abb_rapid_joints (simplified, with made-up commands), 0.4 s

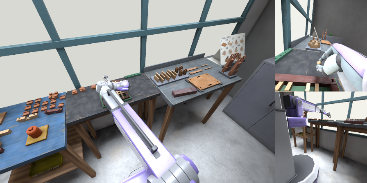R joints -12 90 115 -67 -92 124, 695 -72 900, 41 -48 -78, -30 -88 38, 0, tips 14 36 122, 16 62 122, 7 32 70, -8 29 64, -17 31 56. Torso joints 501. Base. Camera 32 138 1487, 67 -30 -68, -41 -91 0
MoveAbsJ [-11.8,90.5,115.0,-66.9,-92.4,123.9], v10, fine, tool0;
g_MoveTo 0.0;
Set_thumb [14.1,36.3,122.1];
Set_index [15.8,61.5,122.1];
Set_middle [6.8,32.4,70.2];
Set_ring [-7.6,29.1,64.1];
Set_little [-16.7,30.9,56.4];
Set_torso [501.5];
Set_base [0.0,0.0,0.0];

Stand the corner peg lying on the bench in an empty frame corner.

MoveAbsJ [-12.2,92.1,97.5,-60.0,-95.6,141.2], v200, fine, tool0;
Set_thumb [15.9,45.6,118.9];
Set_index [17.0,52.4,119.9];
Set_middle [6.8,31.7,70.6];
Set_ring [-7.9,29.3,62.4];
Set_little [-16.6,31.1,57.6];
Set_base [0.1,0.0,0.0];
